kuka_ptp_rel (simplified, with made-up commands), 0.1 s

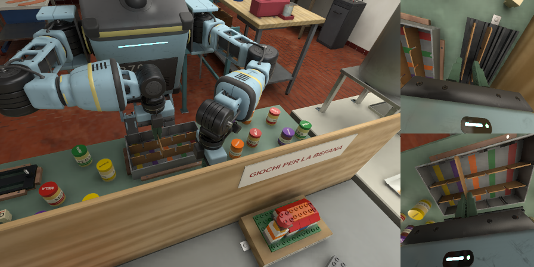R joints 118 19 -93 110 -87 88 -90, 408 -27 100, 0 0 -100, 0 100 0, 1. L joints 114 19 -92 77 91 -88 -33, 572 90 81, 1 -1 -100, 100 0 1, 26. Torso joints 433. Base. Camera 917 -95 631, -64 28 -72, 35 94 6

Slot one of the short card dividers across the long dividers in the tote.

R: GRIP(0.0)
